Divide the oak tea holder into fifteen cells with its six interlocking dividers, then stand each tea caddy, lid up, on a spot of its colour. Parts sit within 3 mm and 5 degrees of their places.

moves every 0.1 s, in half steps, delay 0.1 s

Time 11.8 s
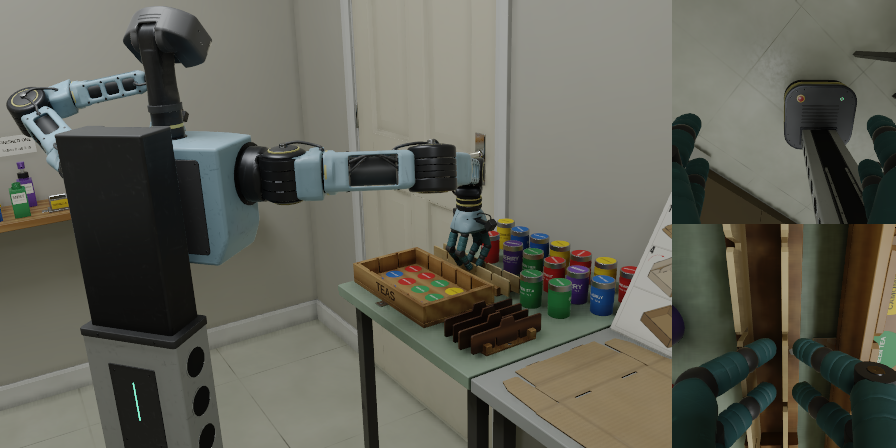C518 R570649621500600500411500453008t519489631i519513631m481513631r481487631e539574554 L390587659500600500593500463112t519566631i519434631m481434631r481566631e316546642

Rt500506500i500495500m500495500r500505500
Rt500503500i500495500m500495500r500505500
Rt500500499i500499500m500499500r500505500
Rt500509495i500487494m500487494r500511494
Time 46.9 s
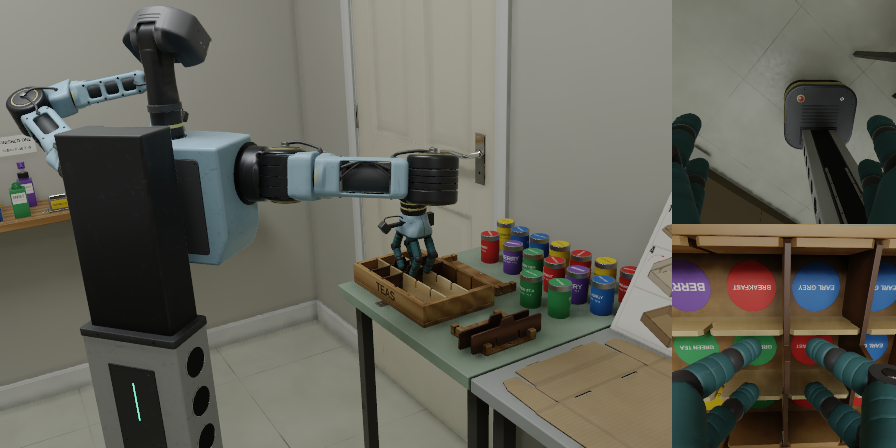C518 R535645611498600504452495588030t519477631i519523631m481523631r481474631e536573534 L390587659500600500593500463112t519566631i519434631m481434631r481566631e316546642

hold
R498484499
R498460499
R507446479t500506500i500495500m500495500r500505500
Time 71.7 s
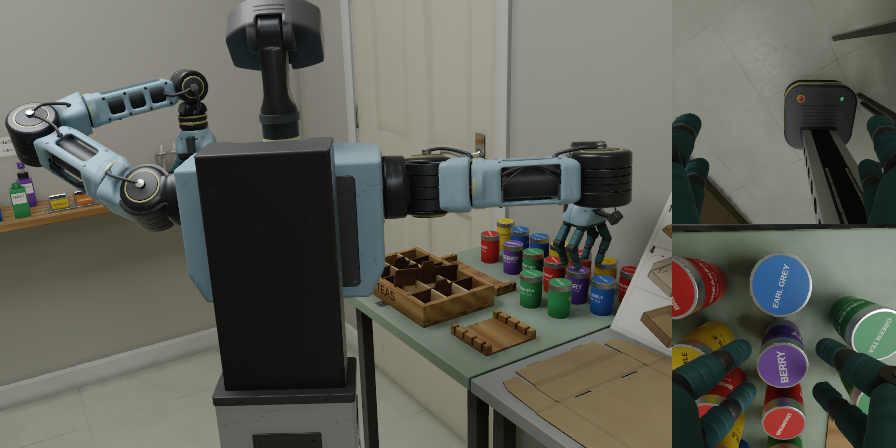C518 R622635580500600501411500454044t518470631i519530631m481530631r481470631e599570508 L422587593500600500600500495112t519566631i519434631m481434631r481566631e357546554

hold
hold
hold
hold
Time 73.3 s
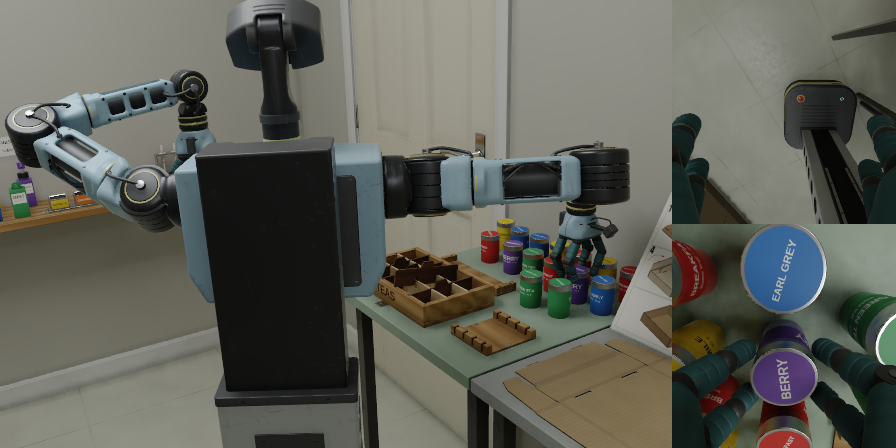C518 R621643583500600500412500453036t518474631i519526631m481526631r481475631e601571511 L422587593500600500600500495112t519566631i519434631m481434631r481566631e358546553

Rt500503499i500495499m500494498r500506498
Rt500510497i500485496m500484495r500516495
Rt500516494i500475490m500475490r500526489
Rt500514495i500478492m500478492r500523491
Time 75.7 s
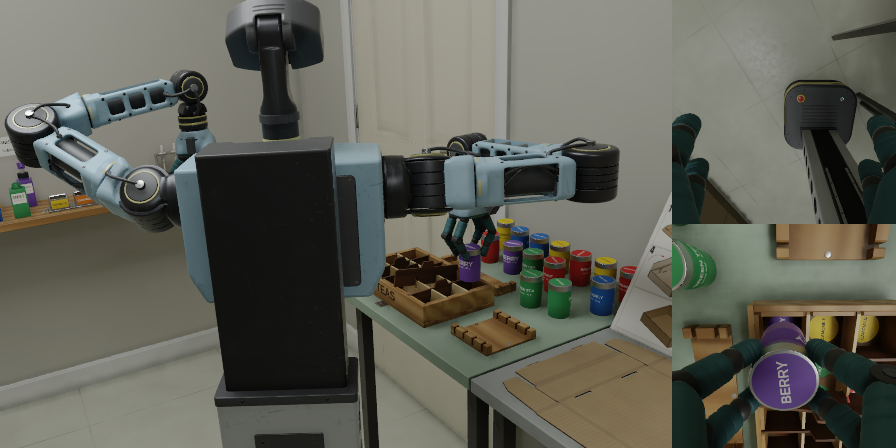C518 R563629586500600497412499453028t519478630i519523630m481521630r481479630e601572522 L422587593500600500600500495112t519566631i519434631m481434631r481566631e358546553

R498502499i501490497m501493498r501509498
R498522499i501490497m501492498r501509497
R497542501501502498500
R500558500
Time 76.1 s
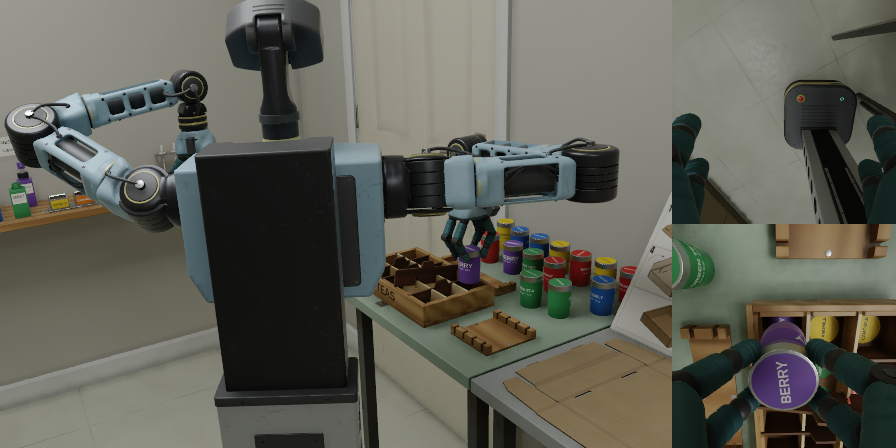C518 R563631587500600497412498453029t519477630i519523630m481521630r481479631e601572522 L422587593500600500600500495112t519566631i519434631m481434631r481566631e358546553

R500560500t500507498i501488496m501491497r501511496
R501548498500500500500t500508498i501486496m501489497r501513496
R499532497t500506498i501489497m501491497r501510497
R499516497t500502499i500496499m500497499r500503499
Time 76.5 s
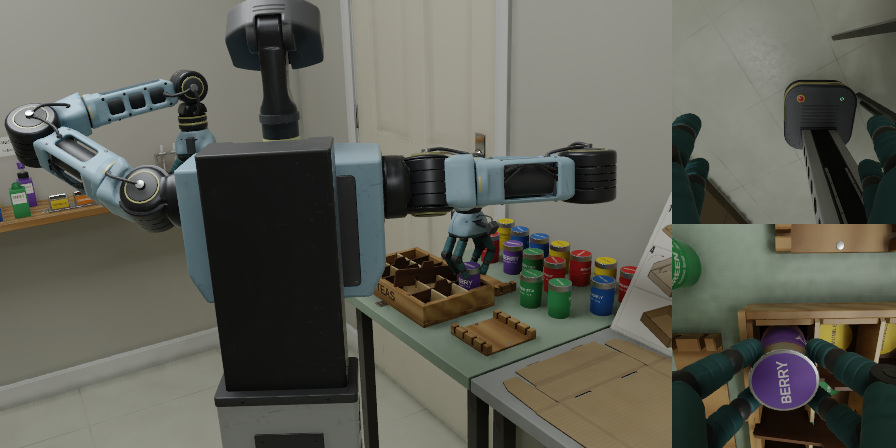C518 R563640587501600496411499454029t519478630i519523630m481521630r481479630e601574524 L422587593500600500600500495112t519566631i519434631m481434631r481566631e358546553

Rt500499500i500501500m500501500r500499500
R498498499t500496500i500503500m500504500r500497500
R499492497t499495500i500505500m500505500r500495500
R501482498t499493500i500506500m500508500r500492500
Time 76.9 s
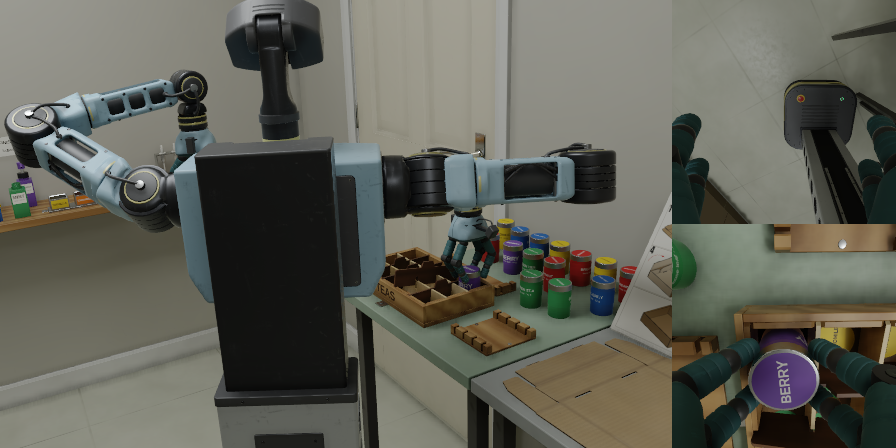C518 R563642587500600496411499454034t519475630i519525631m481523630r481477631e601574524 L422587593500600500600500495112t519566631i519434631m481434631r481566631e358546553

R501476498t499496500
R499480497t500498501m500504501
R499488497
hold
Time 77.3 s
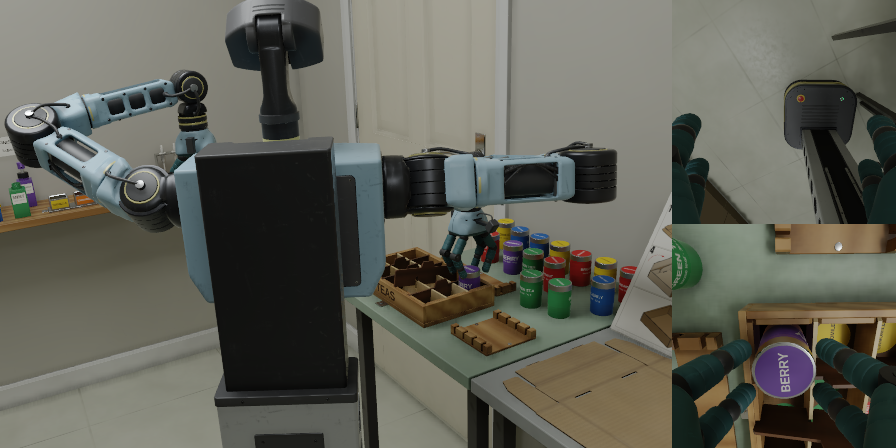C518 R563638587500600497411499454044t518470631i519530631m481530631r481470631e601573523 L422587593500600500600500495112t519566631i519434631m481434631r481566631e358546553

hold
Rr500500501
R501496498
R503478499
R513462500
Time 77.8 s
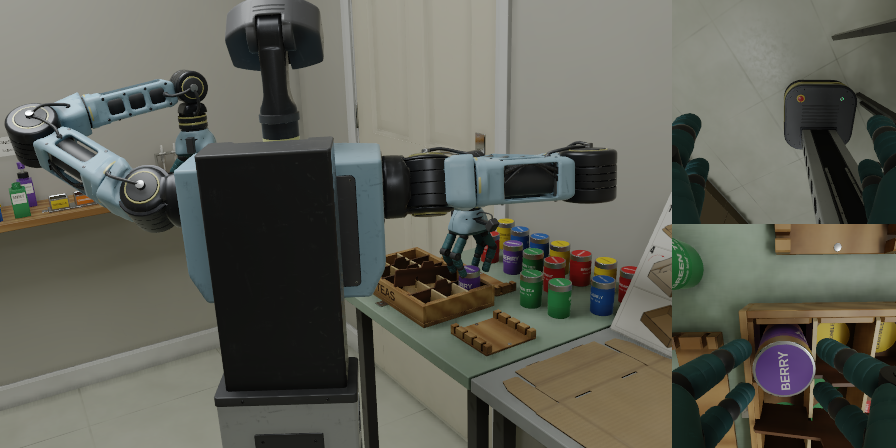C518 R563638587500600497411499454044t519470631i519530631m481530631r481469631e601573523 L422587593500600500600500495112t519566631i519434631m481434631r481566631e358546553

R547462510
R585476519502500501500
R612490524
R622496526503500499500
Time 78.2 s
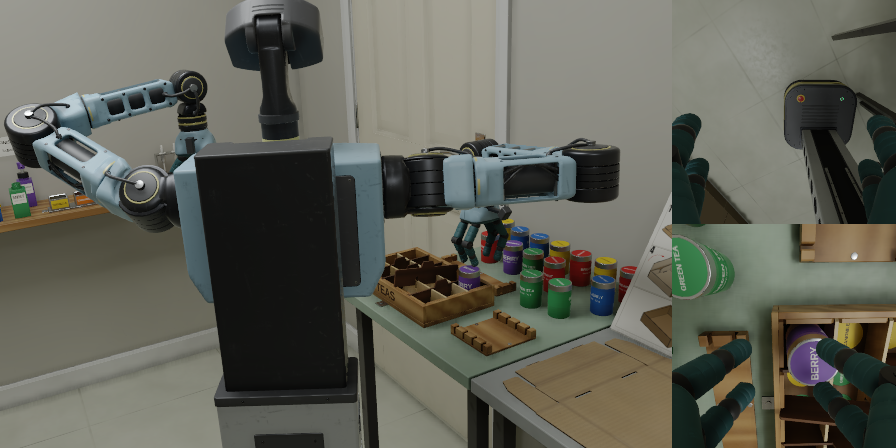C518 R572632589500600497411499454044t519470631i519530631m481530631r481470631e601572521 L421587593500600500600500495112t519566631i519434631m481434631r481566631e358546553

R624500526504500499500
R624500526
R624502526504500499500
R620506525
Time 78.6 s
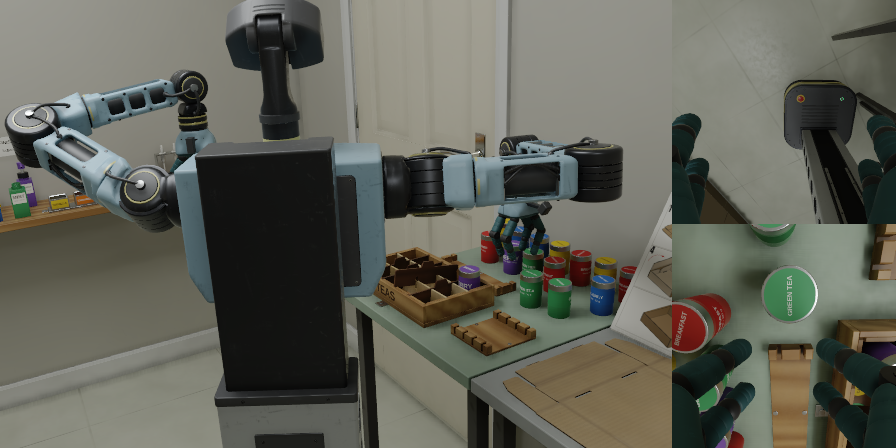C518 R591632593499600498411499454044t519470631i519530631m481530631r481470631e601571519 L422587593500600500600500495112t519566631i519434631m481434631r481566631e358546553

R607510522505500498500
R585514517
R552510510
R524506504
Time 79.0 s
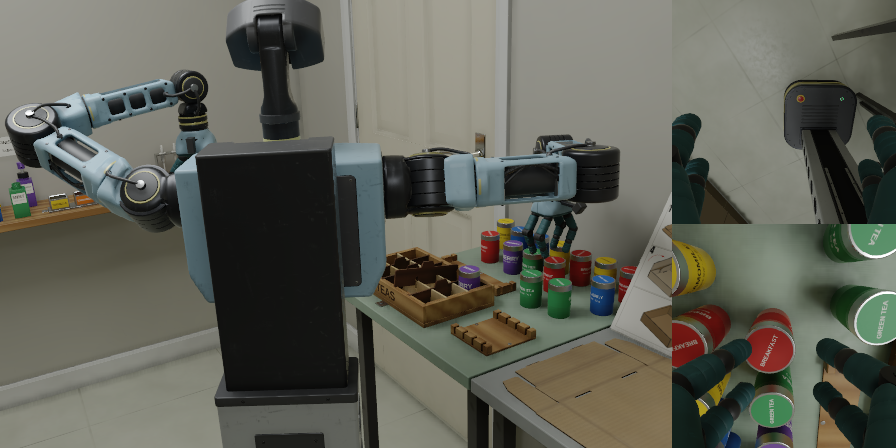C518 R611634598499600500411499454044t519470631i519530631m481530631r481470631e601572522 L422587593500600500600500495112t519566631i519434631m481434631r481566631e358546553

hold
hold
hold
R499520497
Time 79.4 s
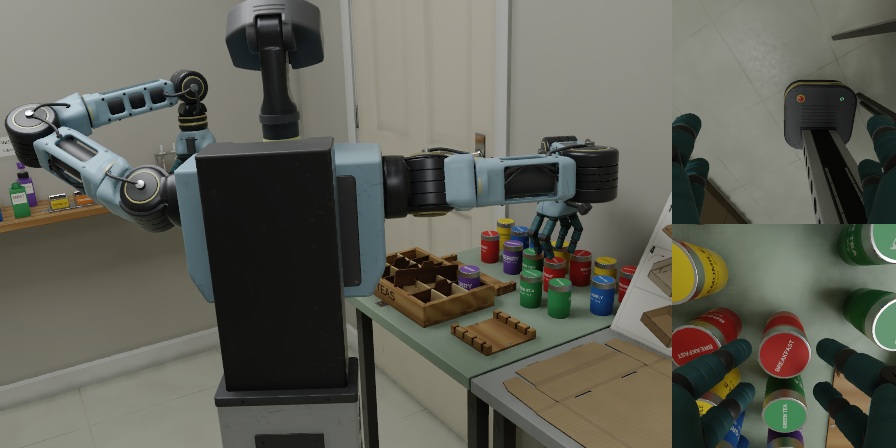C518 R613635598500600501411500454044t519470631i519530631m481530631r481470631e601573523 L422587593500600500600500495112t519566631i519434631m481434631r481566631e358546553

R499540496
R499548496
R499540497t500505500i500496501m500494500r500506500
R498526499
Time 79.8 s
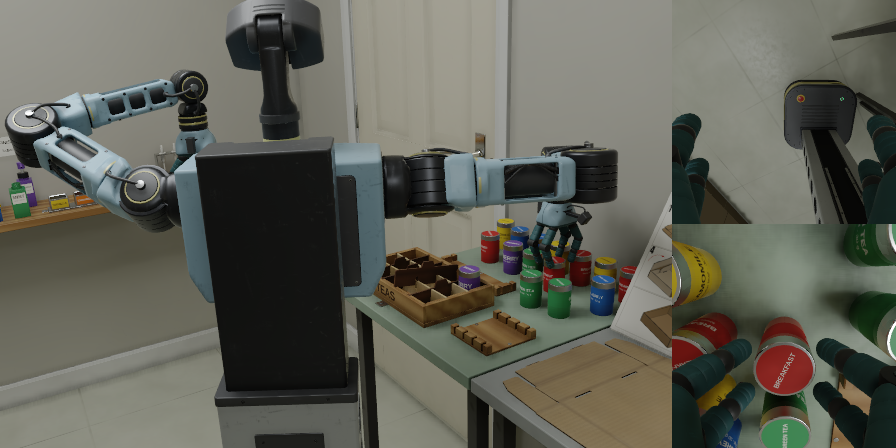C518 R613641598500600501411500454044t519470631i519530631m481530631r481470632e601573523 L422587593500600500600500495112t519566631i519434631m481434631r481566631e358546553

R498514499t500505500i500495501m500494500r500506500
Rt500505500i500495500m500495500r500505500
Ri500495499m500495499r500505499
R499498497t500509498i500486496m500486496r500514496
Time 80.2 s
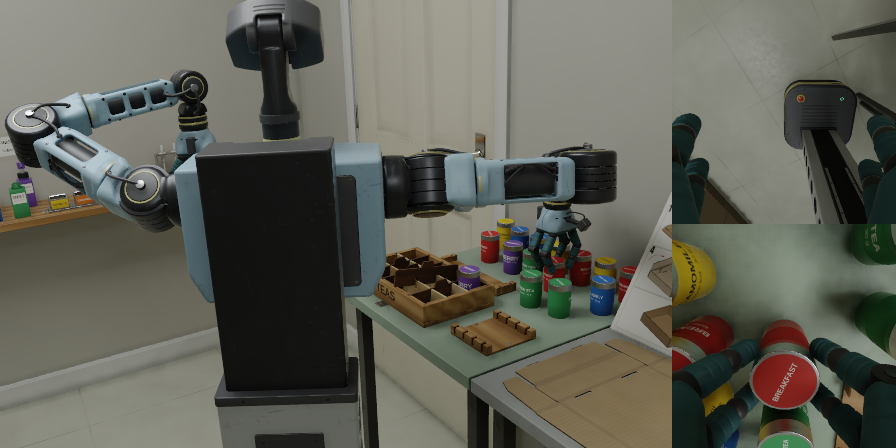C518 R613644598500600501411500454033t519476631i519525632m481524632r481477632e601574524 L422587593500600500600500495112t519566631i519434631m481434631r481566631e358546553

Rt500512496i500482494m500481493r500518493
Rt500509497i500486496m500486495r500514495
R499494497t500503498i500494498m500494498r500506498
R499470497t500502499i500496499m500495499r500504499
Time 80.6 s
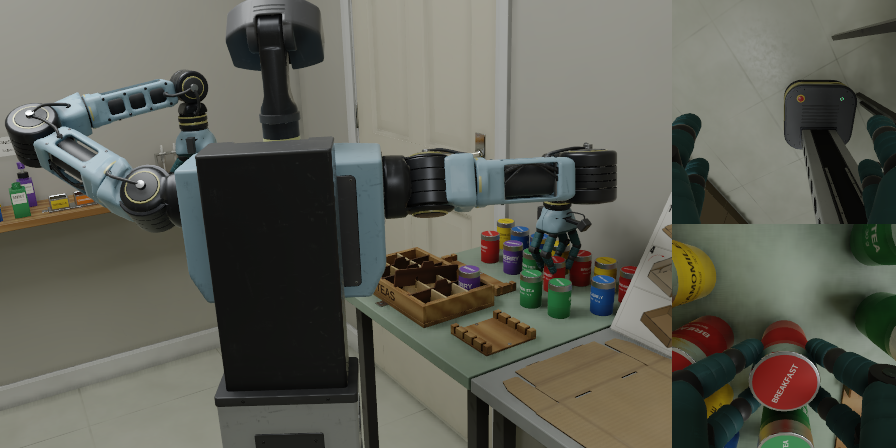C518 R613644598500600501411500454028t519478631i519523631m481521631r481480630e601574524 L422587593500600500600500495112t519566631i519434631m481434631r481566631e358546553

R496442499m500495499r500504499
R491408501t500505499i500493498m500492498r500507498
R480388504t500507498i500490497m500489496r500510497
R453396513t500508498i500488496m500487496r500512496
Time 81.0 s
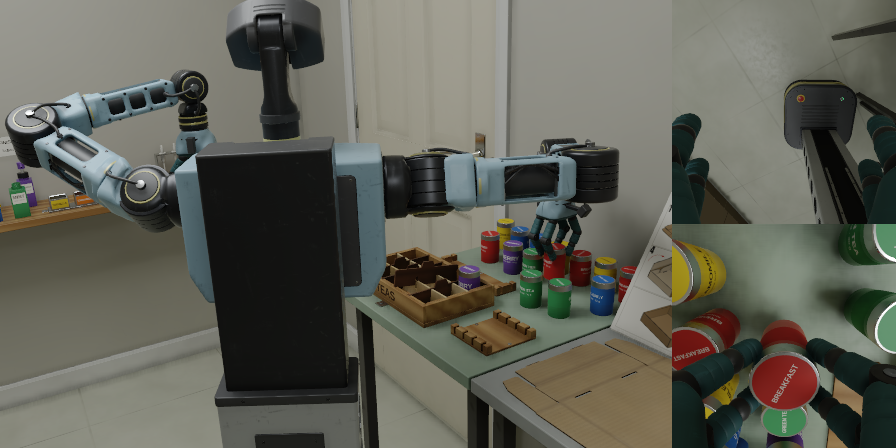C518 R613634598500600501411501454029t519478630i519523631m481522631r481479631e601573522 L422587593500600500600500495112t519566631i519434631m481434631r481566631e358546553

R424418524t499509498i500486496m500486496r500514496
R396452536m500486496
R382476541
R374492545t500508498i500487497m500487496r500513496e492512561
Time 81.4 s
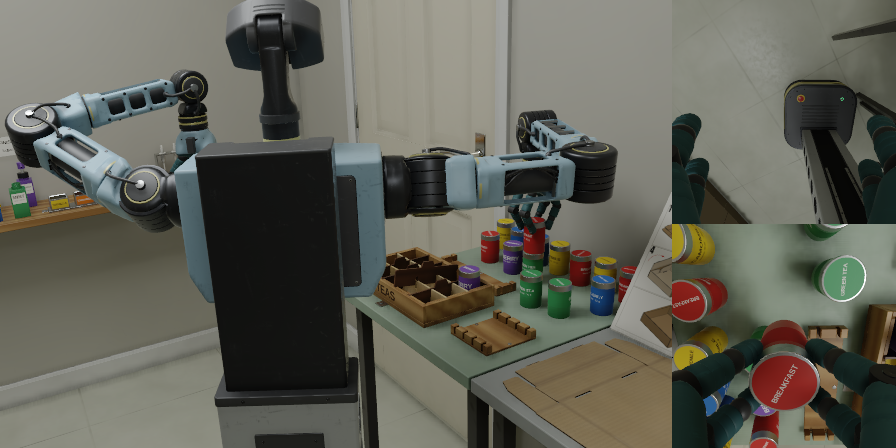C518 R600621603501600501411501454028t519478630i519522630m481521631r481479631e601572525 L422587593500600500600500495112t519566631i519434631m481434631r481566631e358546553

R372498544t500507498i500489497m500488496r500511496e488512566
R372500544t500506498i500490497m500489497r500510497e483508574
R373502543500500500500i500491497m500490497r500509497e477512579
R372504544t500505499r500508498e468516586
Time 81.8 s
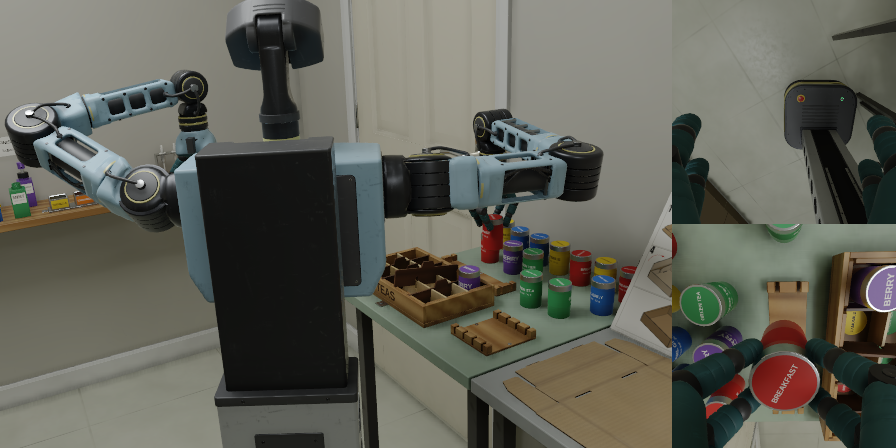C518 R578621611501600501411501454028t519478630i519523631m481521631r481479631e599574536 L422587593500600500600500495112t519566631i519434631m481434631r481566631e358546553

R372508544m500491497
R373516543t499504499i500494498m500493498r500506498
R380526541r500507498
R399534535500498500500t499505499i500493499m500492498r500508498
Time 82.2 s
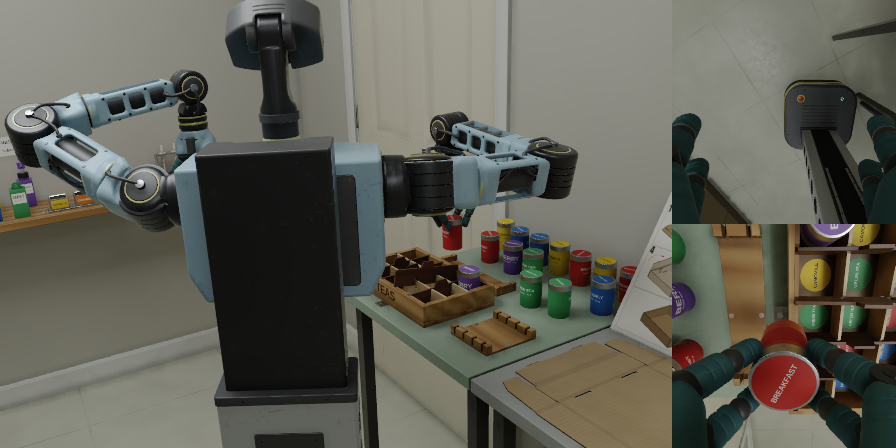C518 R556623619501600500411501454029t519478631i519523630m481521631r481479631e593577551 L422587593500600500600500495112t519566631i519434631m481434631r481566631e358546553

R423540526t500506498i500491498m500490497r500510497
R455530514t500507498i500490497m500489496r500511496
Rm500489497r500510497
hold
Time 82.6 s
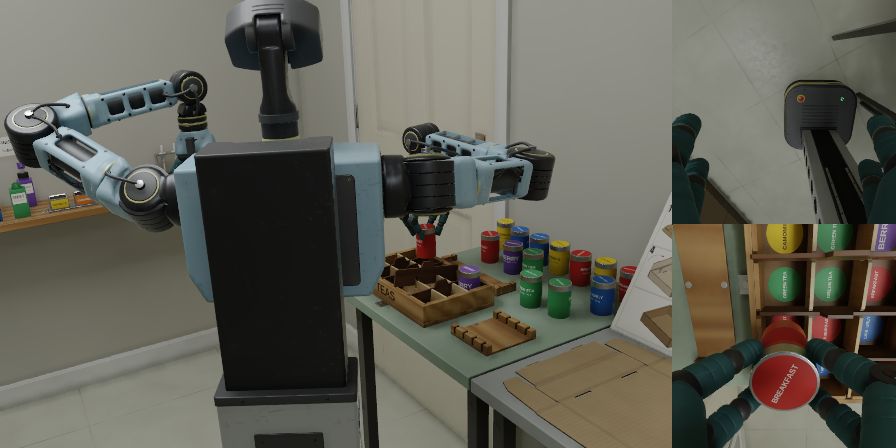C518 R544629624501600500412501453028t519478630i519523631m481521631r481479630e586581561 L421587593500600500600500495112t519566631i519434631m481434631r481566631e358546553

Rt500504499i500494498m500493498r500506498
R501498498
hold
Ri500493498m500492498r500508498
Rt499505499i501492498
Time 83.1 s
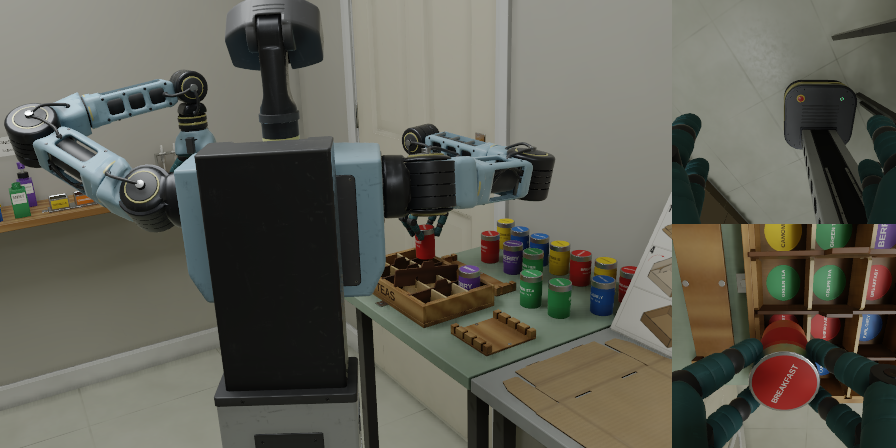C518 R544629624501600500412501453029t519478630i519523630m481521631r481479630e586581561 L421587593500600500600500495112t519566631i519434631m481434631r481566631e358546552

Rm501491497
hold
R501500498
hold
hold
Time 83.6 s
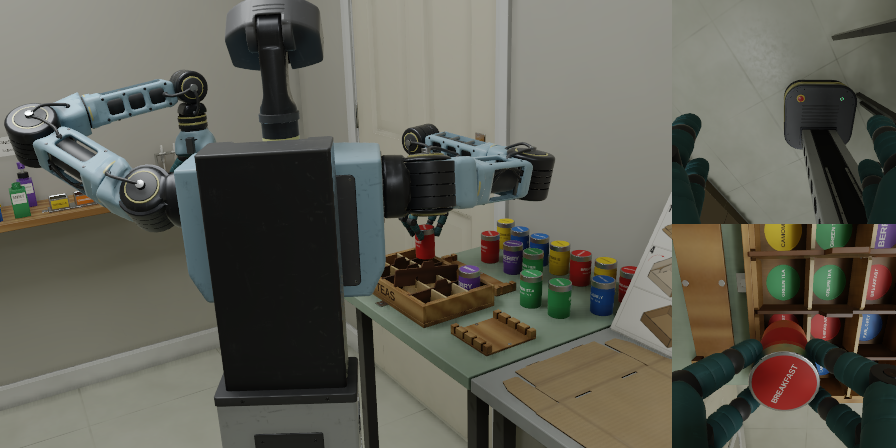C518 R544629624501600500412501453029t519478631i519523630m481521631r481479631e586581561 L421587593500600500600500495112t519566631i519434631m481434631r481566631e358546553

R503520499m501492498
R503542499
R503560499502502501500
R501560498
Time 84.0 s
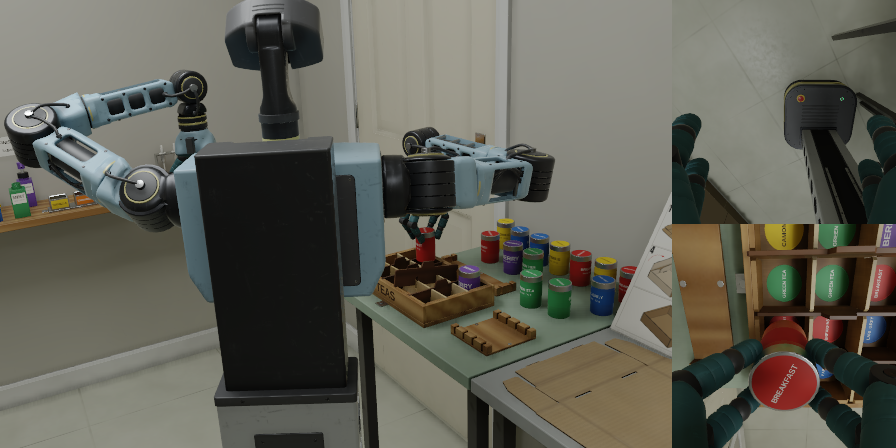C518 R544632624501600500412501453029t519478631i519523630m481521631r481479631e586582561 L421587593500600500600500495112t519566631i519434631m481434631r481566631e358546553

R501548498t500506498i501491498m501490497r501510497
R499532497500500500500t500505499i500493499m500492498r500508498
R499516497t500502499i500498499m500497499r500503499
Rt500499500i500501500m500501500r500499500
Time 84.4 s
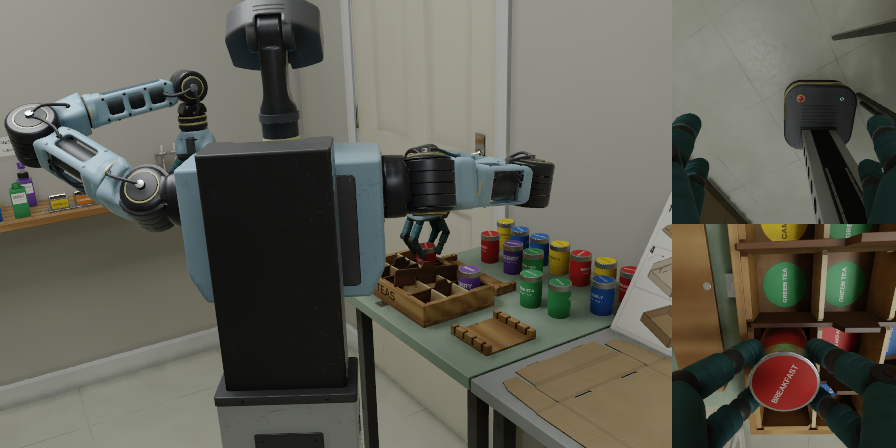C518 R544641624501600501411501454028t519478630i519523631m481521631r481479631e586585560 L422587593500600500600500495112t519566631i519434631m481434631r481566631e358546553

R500498500t500496500i500503500m500503500r500496500
R500492500t500495500i500505500m500505500r500495500
R500482500t500493500i500507500m500508500r500492500
R499476497m500506500r500494500
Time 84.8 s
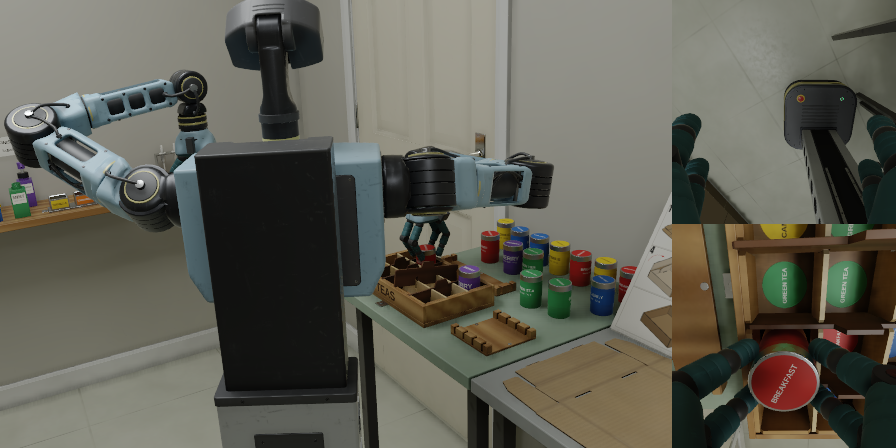C518 R544642624501600501411501454035t519474630i519526631m481524631r481476631e586585560 L421587593500600500600500495112t519566631i519434631m481434631r481566631e358546553

R499480496t500498500i500502500
R499488496
hold
hold
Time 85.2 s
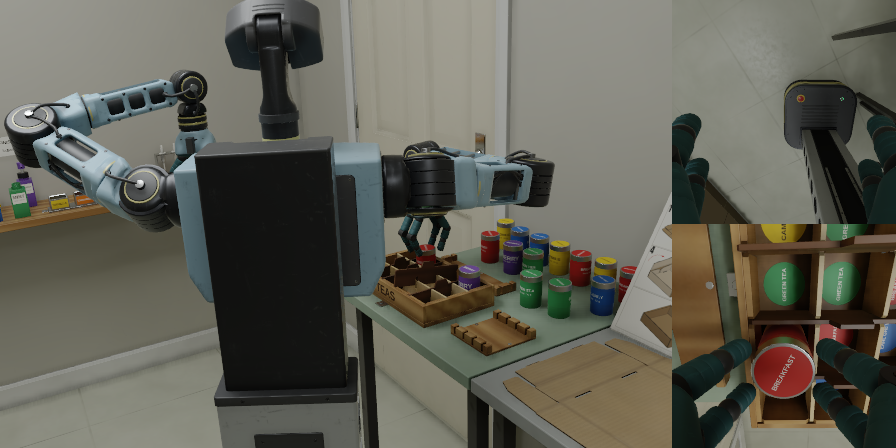C518 R544638624501600501411501454044t519470630i519530631m481530631r481470631e586584560 L421587593500600500600500495112t519566631i519434631m481434631r481566631e358546553

hold
R501508498
R503516499t500504500i500496500m500495500r500504500
R503518499499500502500
Ri500496500r500504500
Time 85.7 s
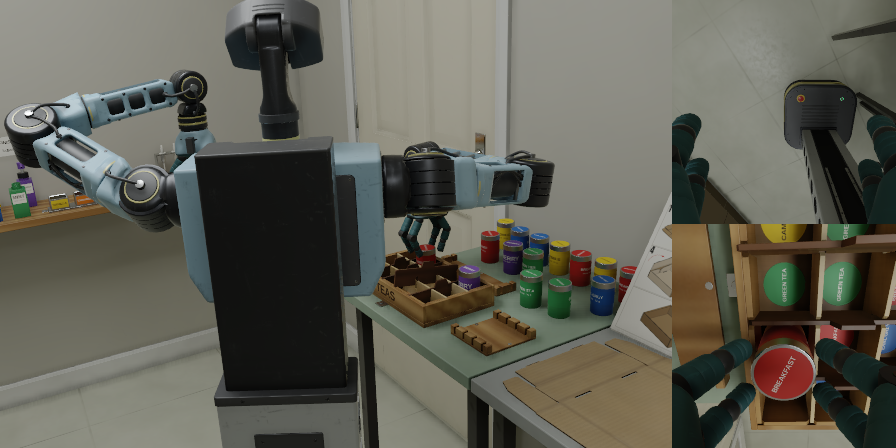C518 R544640624501600501411501454042t519471630i519529631m481529631r481471631e586585560 L421587593500600500600500495112t519566631i519434631m481434631r481566631e358546553

R501504498t500504500i500496500m500496500r500504500
Ri500496500m500496500r500504500
Rt500500501i500499500m500499500r500501500
Rt500505499i500491498m500491498r500509498
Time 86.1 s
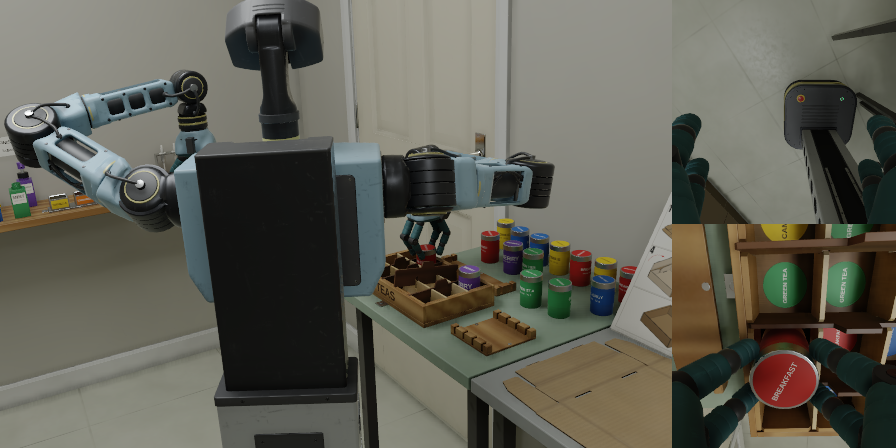C518 R544641624500600500411500454033t519476630i519525631m481524631r481475631e586585560 L421587593500600500600500495112t519566631i519434631m481434631r481566631e358546553

Rt500511496i500482494m500482494r500518494
R499496497t500514495i500478492m500478492r500522492
R499472497t500512496i500481493m500480493r500519493
R499442497t499510497i500482494m500482493r500518494
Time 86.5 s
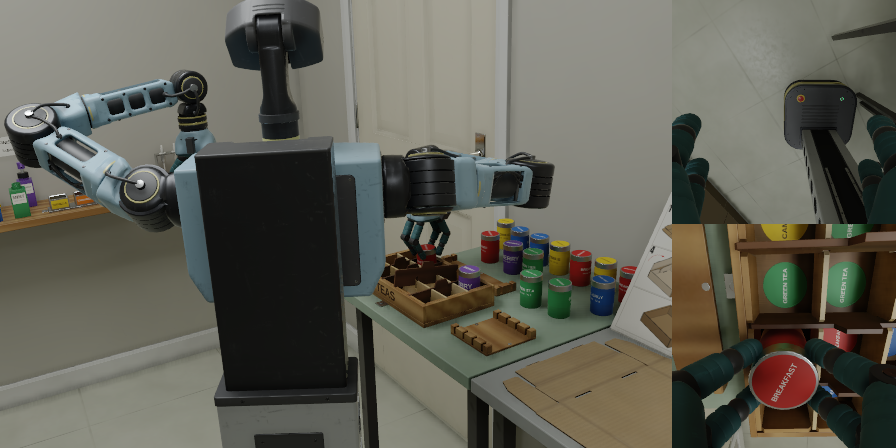C518 R544641624500600500411500454028t519478630i519522630m481521630r481478630e586585560 L421587593500600500600500495112t519566631i519434631m481434631r481566631e358546553

R501406498r500517494
R506386496m500482493r500518494
R532388486t500511497i500480493m500480492r500520493
R564408474t500513496i500478492m500478491r500521492
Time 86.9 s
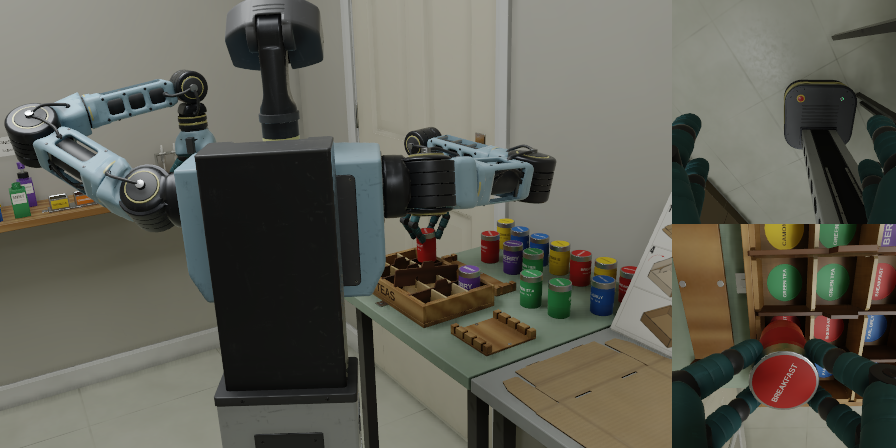C518 R544631624500600501411500454027t519478630i519522630m481521630r481478630e586581560 L421587593500600500600500495112t519566631i519434631m481434631r481566631e358546553

R596444461t500512496i500479492
R616474453m500479492
R625494450
R628498449i500480493m500480493r500520493
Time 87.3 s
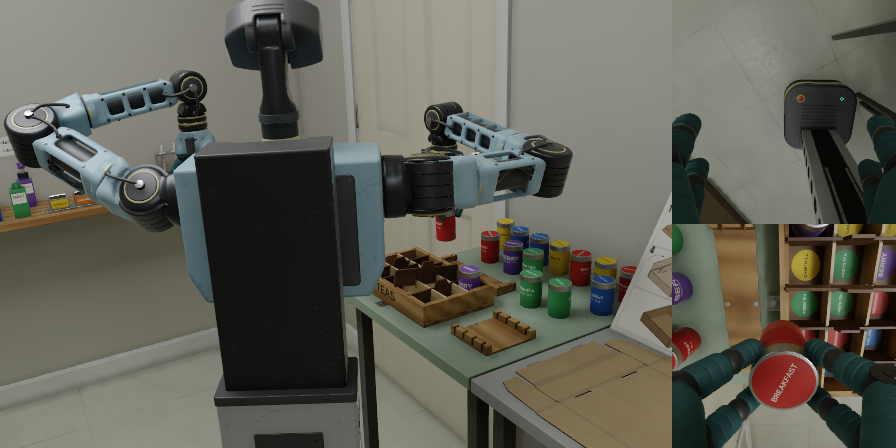C518 R558616619500600501411500454027t519478630i519522630m481521630r481478630e593577552 L421587593500600500600500495112t519566631i519434631m481434631r481566631e358546552

R627500451
R625498450
R625500450
R625500450t499511497r500519493
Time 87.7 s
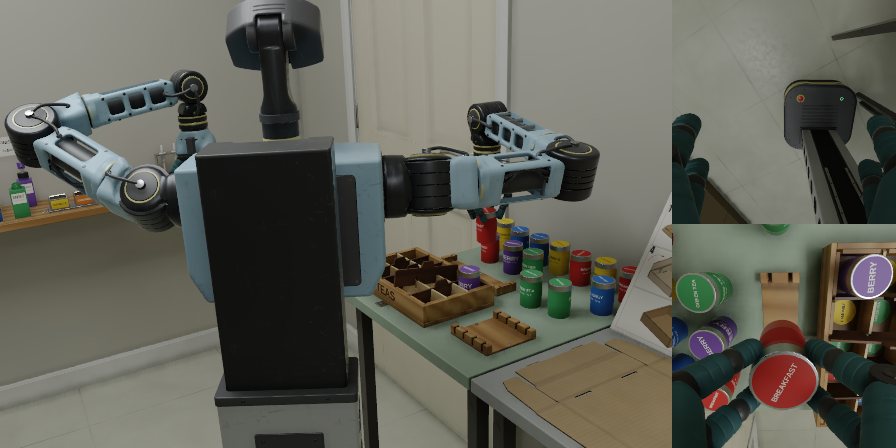C518 R580616610499600501411500454027t519478630i519522630m481521630r481478630e599574537 L422587593500600500600500495112t519566631i519434631m481434631r481566631e358546553

R623514452
R616534453
R599564460
R577588468t500511497i500482493m500481493
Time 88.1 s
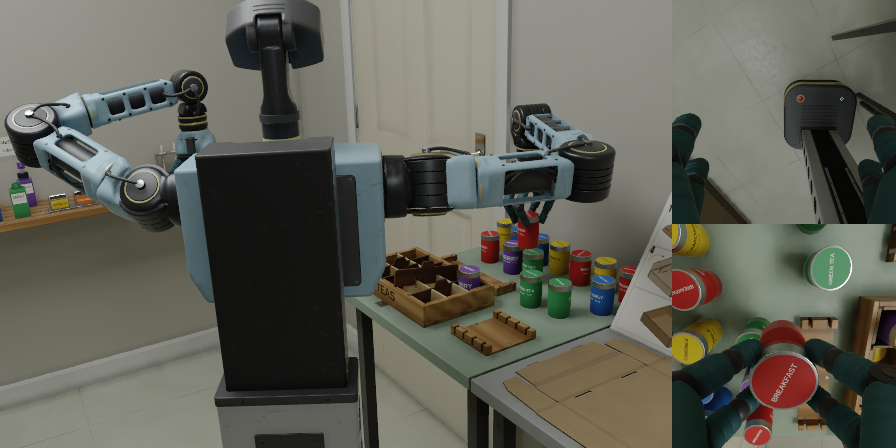C518 R602619602500600500411500454027t519478630i519522630m481521630r481478630e601572526 L422587593500600500600500495112t519566631i519434631m481434631r481566631e358546553

R549596481
R525588490
R506558496
R499528497t499510497m500482493r500518494
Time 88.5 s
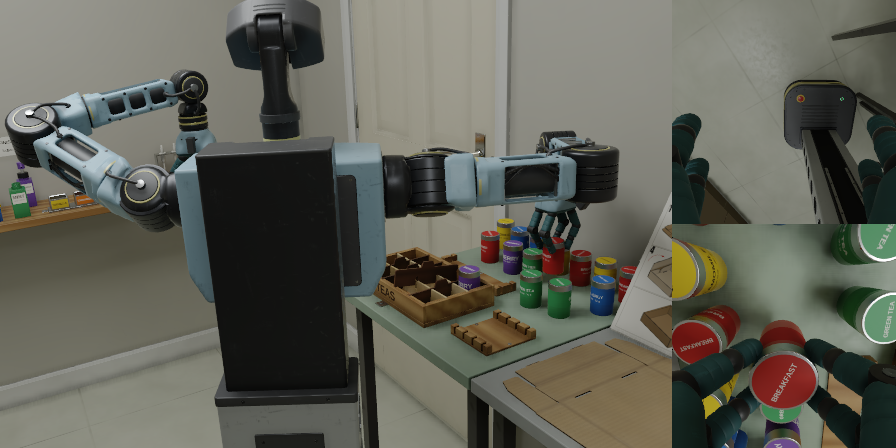C518 R613634598500600500411500454027t519478630i519522630m481521630r481478630e601573523 L422587593500600500600500495112t519566631i519434631m481434631r481566631e358546553

hold
hold
hold
hold
